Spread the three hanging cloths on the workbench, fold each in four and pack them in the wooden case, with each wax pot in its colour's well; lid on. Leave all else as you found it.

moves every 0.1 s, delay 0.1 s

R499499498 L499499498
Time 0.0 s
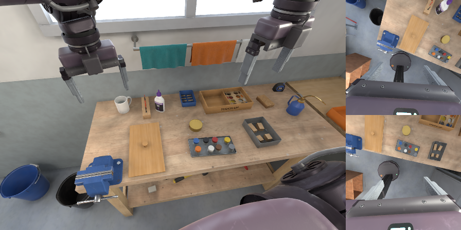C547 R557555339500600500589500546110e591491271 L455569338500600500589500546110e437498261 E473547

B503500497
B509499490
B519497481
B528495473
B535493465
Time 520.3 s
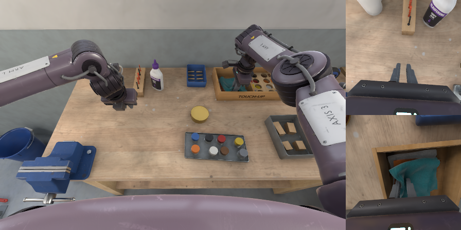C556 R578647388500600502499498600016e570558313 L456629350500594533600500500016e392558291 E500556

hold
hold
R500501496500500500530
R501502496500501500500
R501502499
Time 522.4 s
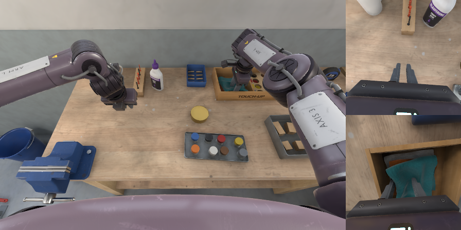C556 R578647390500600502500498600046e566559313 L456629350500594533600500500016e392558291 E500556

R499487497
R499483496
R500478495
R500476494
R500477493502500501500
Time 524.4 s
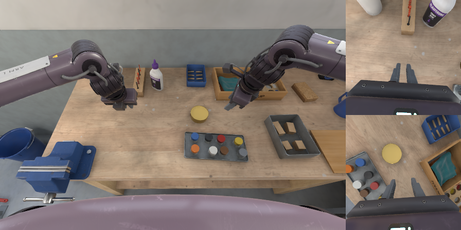C556 R555623345483596522548488587043e620544281 L456629350500594533600500500016e392558291 E500556

R482504468498511513500
R481507467500510512500
R479510467502510510500
R479517467504509508500
R480523469504507507500
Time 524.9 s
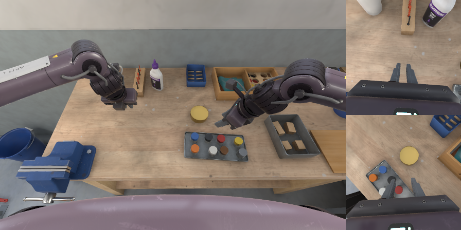C556 R544629328469591529566499575043e627550269 L456629350500594533600500500016e392558291 E500556

R484521476504505505500
R489516483503504503500
R494508491
R498502496
hold
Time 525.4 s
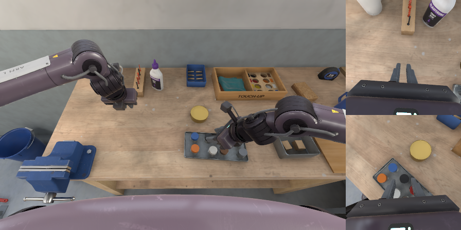C556 R539636320466588534570499571043e628554266 L456629350500594533600500500016e392558291 E500556

hold
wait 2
R500500501
R500500502
R499500501
hold
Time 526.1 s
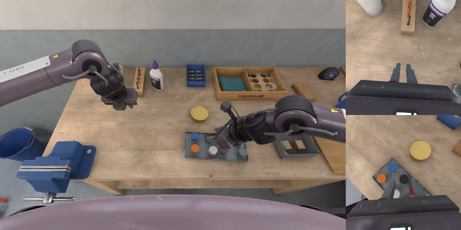C556 R539636321466588534570500571043e628554266 L456629350500594533600500500016e392558291 E500556

hold
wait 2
R499499499 L498499499 B500499500
R497499499 L497499499 B500497500
R496499499 L496499499 B500496500
R495500499 L496500499 B500495500
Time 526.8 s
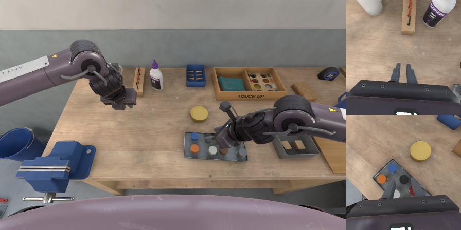C556 R538636321466588534570499571043e628554267 L455629350500594533600500500016e391558291 E500556

R494500499 L494500499 B500493500
R493499499 L492499499 B500492500
R492499499 L492499498 B500491500
R490500499 L491499498 B500490500
R489500499 L489499499 B500489500
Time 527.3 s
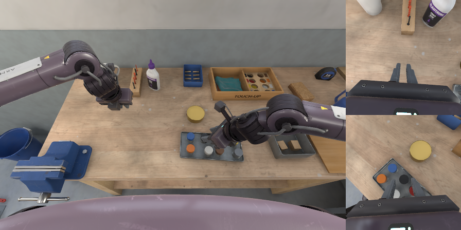C556 R534636321466588534570499571043e625555272 L450629350500594533600500500016e389558288 E500556

R489499499 L489499499 B500489500
R488499499 L488500499 B500488500
R487499499 L487499499 B500486500
R486500499e490500517 L486499499 B501485499
R486500499e489499518 L486499498 B501485499
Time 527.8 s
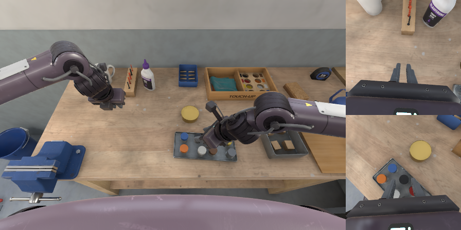C556 R527636321466588534570499571043e621556280 L444629350500594534600500500016e385557283 E500556

R486499499 L486500499 B500485500
R485499498 L485500499 B500484500
R484499498 L484498498 B500484500
R485500498 L484499498 B500484500
R485499499 L485499499 B500484500
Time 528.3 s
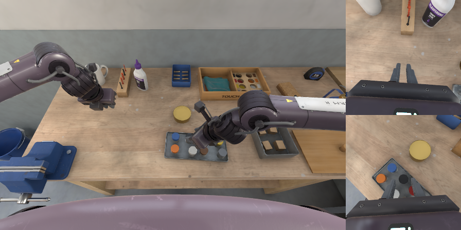C556 R518636321466588534570500571043e614556289 L435629350500594534600500500016e381557277 E500556

R485499499 L484499499 B500483500
R485499499 L485499499 B500483500
R485499499 L485499498 B500484500
R485500499 L485499498 B500484499
R485500499e485500513 L485500499 B500484499
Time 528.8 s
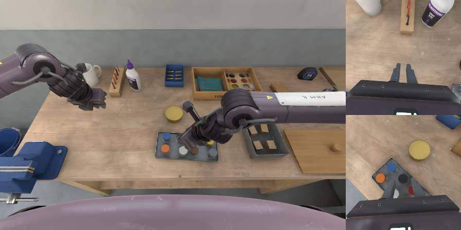C556 R509636321466588534570499571043e606558297 L426629350500594534600500500016e378556271 E500556

R486499498e485499512 L486499499 B501485500
R487499499e485500511 L487499499 B501486500
R487499499e486501510 L487499499 B500486500
R488499499e489501509 L488499499 B500487500
R489499498 L490499498 B500488500
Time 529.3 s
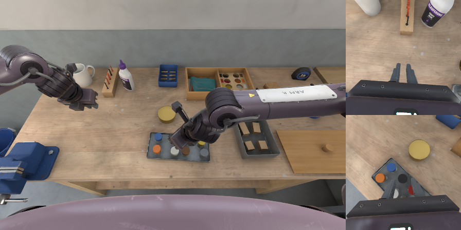C556 R502636320466588534570500571043e599558302 L418629350500594533600500500016e376555266 E500556

R490499498 L490499498 B500489500
R491500499 L491499499 B500489500
R492500499 L492499499 B500491500
R494499499 L494499499 B500492500
R494499499 L494499499 B500493500
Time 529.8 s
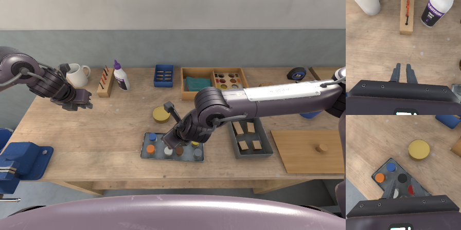C556 R497636320466588534570500571043e593559305 L413629350500594533600500500016e375555264 E500556

R495499499 L495499499 B500494500
R497500499 L497499499 B500496500
R498500499 B500497499
L499499499
hold
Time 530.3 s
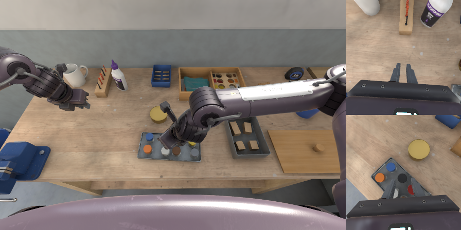C556 R495636320466588534570499571043e591559306 L411629350500594533600500500016e375555263 E500556

hold
R499501500
R496503501
R494506503
R493509503
